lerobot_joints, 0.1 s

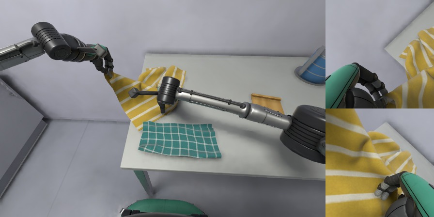R joints 65 22 -81 98 26 -78 74, 507 27 15, 0 0 -100, 100 6 0, 43, tips 15 18 125, 24 75 125, 6 76 125, -10 40 66, -22 39 60. L joints 76 67 -74 111 54 -55 42, 563 241 146, 14 -2 -99, -97 17 -14, 0, tips 17 -42 122, 24 -56 125, 6 -54 124, -10 -43 56, -22 -42 51. Torso joints 262. Base. Head 3 46. Camera 125 4 488, 61 4 -79, 5 -100 -1
{"right_j1.pos": 65.4, "right_j2.pos": 21.8, "right_j3.pos": -81.2, "right_j4.pos": 97.8, "right_j5.pos": 26.1, "right_j6.pos": -78.4, "right_j7.pos": 73.9, "right_grip.pos": 45, "right_thumb_x.pos": 15.5, "right_thumb_y.pos": 17.7, "right_thumb_z.pos": 124.5, "right_index_x.pos": 23.9, "right_index_y.pos": 75.4, "right_index_z.pos": 125.5, "right_middle_x.pos": 6.4, "right_middle_y.pos": 75.6, "right_middle_z.pos": 124.9, "right_ring_x.pos": -9.7, "right_ring_y.pos": 39.9, "right_ring_z.pos": 65.7, "right_little_x.pos": -21.6, "right_little_y.pos": 39.2, "right_little_z.pos": 59.8, "left_j1.pos": 76.5, "left_j2.pos": 67.0, "left_j3.pos": -73.7, "left_j4.pos": 111.0, "left_j5.pos": 53.6, "left_j6.pos": -54.6, "left_j7.pos": 42.0, "left_grip.pos": 0, "left_thumb_x.pos": 16.7, "left_thumb_y.pos": -42.0, "left_thumb_z.pos": 122.2, "left_index_x.pos": 23.6, "left_index_y.pos": -56.2, "left_index_z.pos": 124.9, "left_middle_x.pos": 6.0, "left_middle_y.pos": -53.8, "left_middle_z.pos": 124.0, "left_ring_x.pos": -9.9, "left_ring_y.pos": -42.6, "left_ring_z.pos": 55.8, "left_little_x.pos": -21.6, "left_little_y.pos": -41.8, "left_little_z.pos": 50.8, "t1.pos": 261.9, "forward.pos": 0.0, "left.pos": 0.0, "turn_left.pos": 0.0, "pan.pos": 3.0, "tilt.pos": 45.9}

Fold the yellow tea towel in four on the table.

{"right_j1.pos": 65.2, "right_j2.pos": 27.2, "right_j3.pos": -80.5, "right_j4.pos": 100.1, "right_j5.pos": 28.2, "right_j6.pos": -74.3, "right_j7.pos": 69.1, "right_grip.pos": 44, "right_thumb_x.pos": 15.0, "right_thumb_y.pos": 17.8, "right_thumb_z.pos": 125.1, "right_index_x.pos": 23.9, "right_index_y.pos": 74.8, "right_index_z.pos": 125.5, "right_middle_x.pos": 6.4, "right_middle_y.pos": 75.8, "right_middle_z.pos": 124.5, "right_ring_x.pos": -9.7, "right_ring_y.pos": 39.9, "right_ring_z.pos": 65.7, "right_little_x.pos": -21.5, "right_little_y.pos": 39.4, "right_little_z.pos": 59.1, "left_j1.pos": 75.9, "left_j2.pos": 65.1, "left_j3.pos": -74.1, "left_j4.pos": 110.5, "left_j5.pos": 51.8, "left_j6.pos": -55.1, "left_j7.pos": 43.3, "left_grip.pos": 0, "left_thumb_x.pos": 17.3, "left_thumb_y.pos": -53.9, "left_thumb_z.pos": 117.2, "left_index_x.pos": 22.2, "left_index_y.pos": -49.4, "left_index_z.pos": 122.4, "left_middle_x.pos": 5.7, "left_middle_y.pos": -47.7, "left_middle_z.pos": 121.0, "left_ring_x.pos": -10.1, "left_ring_y.pos": -42.7, "left_ring_z.pos": 55.6, "left_little_x.pos": -21.1, "left_little_y.pos": -41.3, "left_little_z.pos": 51.2, "t1.pos": 262.0, "forward.pos": 0.0, "left.pos": 0.1, "turn_left.pos": 0.0, "pan.pos": 3.1, "tilt.pos": 45.9}
